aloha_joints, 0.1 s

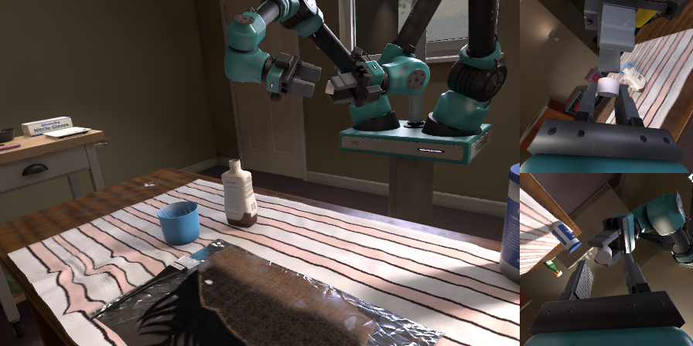R joints -12 50 65 48 90 -77, 646 6 326, -43 84 -33, -82 -22 52, 50. L joints -16 32 131 -16 -59 113, 629 64 303, 83 -55 -6, -36 -45 -82, 31. Camera 1365 534 394, -66 -68 -31, -69 71 -10
[-0.280, 0.562, 2.281, -0.286, -1.032, 1.964, 0.33, -0.205, 0.868, 1.142, 0.841, 1.576, -1.350, 0.54]

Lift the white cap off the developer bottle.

[-0.290, 0.552, 2.300, -0.270, -1.059, 1.988, 0.27, -0.204, 0.878, 1.133, 0.859, 1.584, -1.376, 0.54]
